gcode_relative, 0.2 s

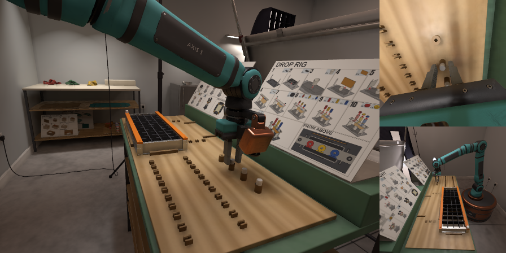R 723 34 46, 0 0 -100, 99 -17 0, 28. Camera 314 -360 299, 52 81 -27, 85 -53 5

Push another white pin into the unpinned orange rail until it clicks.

G91 G1 X-0.2 Y0.1 Z0.3 A0.0 B0.0 C0.0 S0.1
